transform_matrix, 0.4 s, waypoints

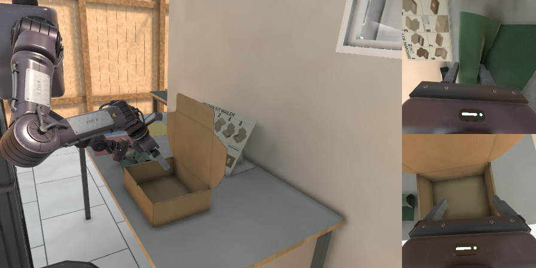R 415 -227 1005, 56 0 -83, 0 -100 0, 110. L 452 178 841, 89 0 -46, -46 0 -89, 48. Base. Camera 73 -1120 1461, 46 82 -34, 88 -47 6
right matrix: 0.826 -0.002 0.563 0.415 -0.003 -1.000 0.001 -0.227 0.563 -0.003 -0.826 1.005; gripper: 0.110
left matrix: 0.000 -0.458 0.889 0.452 -1.000 0.000 0.000 0.178 0.000 -0.889 -0.458 0.841; gripper: 0.048
base: 0.000 0.000 0.000

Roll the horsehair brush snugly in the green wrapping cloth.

right matrix: 0.827 -0.002 0.563 0.416 -0.003 -1.000 0.001 -0.227 0.563 -0.002 -0.827 1.005
left matrix: -0.001 -0.473 0.881 0.452 -1.000 0.001 0.000 0.178 -0.001 -0.881 -0.473 0.833; gripper: 0.063
base: 0.000 -0.001 0.000
